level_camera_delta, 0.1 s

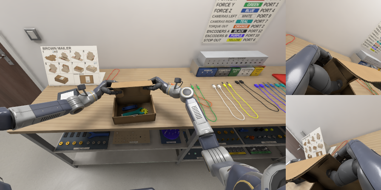R 10 422 513, -97 25 -6, -10 -18 98, 3, tips 15 31 123, 21 48 125, 5 49 125, -12 55 120, -27 51 109. L -132 416 488, 95 25 17, 13 18 -98, 28, tips 14 -17 124, 21 -61 125, 4 -59 126, -12 -61 121, -28 -60 109. Base. Head -5 44. Camera 1475, 0 70 72, 100 0 0

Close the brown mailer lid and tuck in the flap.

R499505500499500499497t500528488i497479489m500489493r500500500l500499500 L501500503500500500497t500500500i500504500m501500500r500504500l500498500 B500500500 E499500
